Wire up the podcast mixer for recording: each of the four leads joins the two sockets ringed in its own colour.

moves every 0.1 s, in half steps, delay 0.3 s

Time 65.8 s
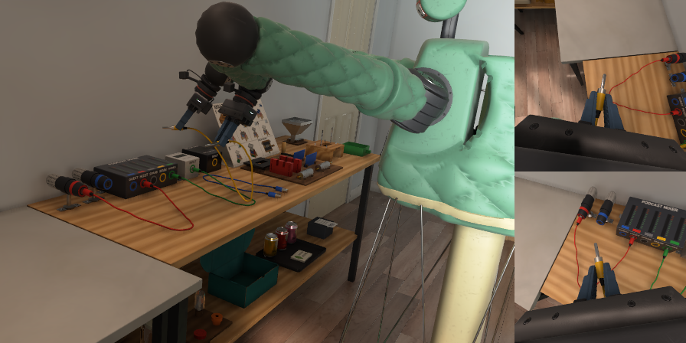C516 R445578635447585497495500600013e549513738 L480578591458585467439500579013e491499489

hold
hold
hold
hold
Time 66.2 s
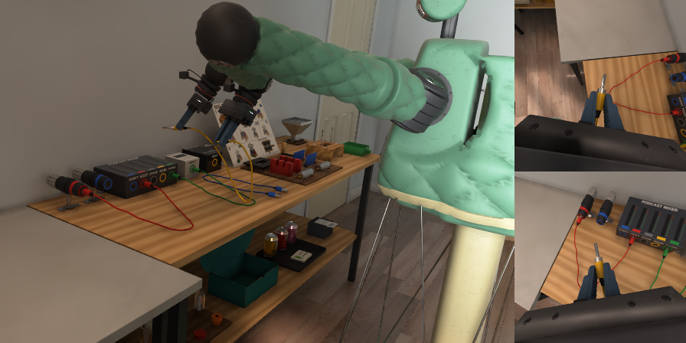C516 R445578635447585497495500600013e549513738 L480578591458585467439500579013e491499489

hold
hold
hold
R511508532502504501500 L490508526500510500500
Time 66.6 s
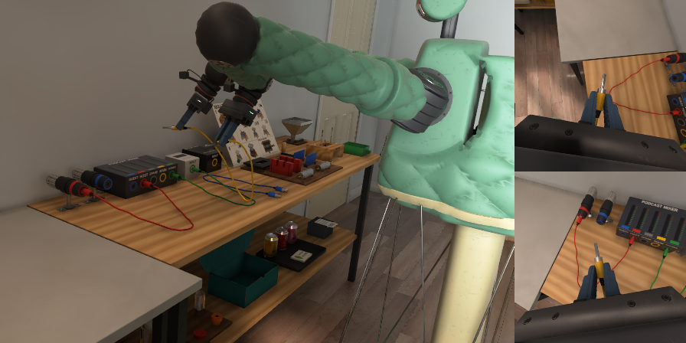C516 R445578635447585497495500600013e549513738 L480578591458585467439500579013e491499489

R520520566501510503500 L475518553499518502500
R524528589499512504500e535520552 L465526572499524502500
R527532601499514504500e539522554 L460530581499528502500
R528532605500516504500e543524555 L457532582499530502500
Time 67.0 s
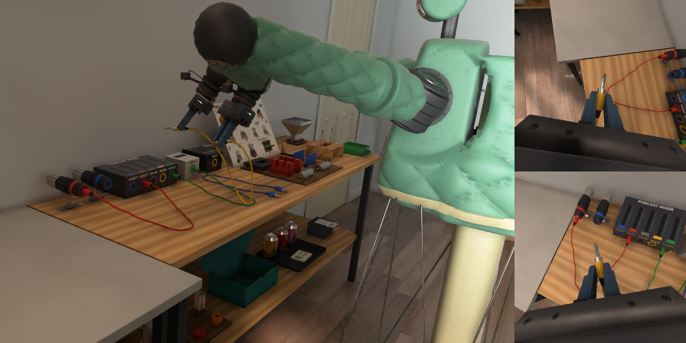C516 R447580642446584500499499600013e552515743 L477580597455584470445500583013e488499494

R529532601501516503500e544530553 L457532582501532503500
R530532600501514503500e546530552 L458532580501532503500
R527532601500514504500e549528551 L458532580501530503500
R529534603500514504500e548528547 L457534582501530503500
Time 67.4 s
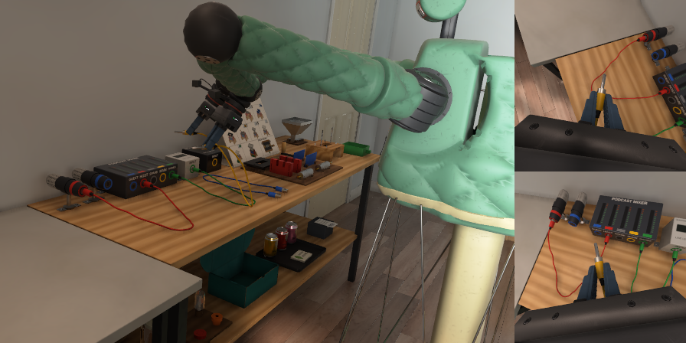C516 R452588664444583506510500599013e563518757 L468588615449584480464501593013e481500508

R529536603501514503500e549526545 L457532582501530503500
R531536602502516505500e552528544 L459532583503530503500
R531530602502516507500e554530543 L461530584507530503500e482524551
R536528602502516505500e557530541 L464530582512532502500e485528544
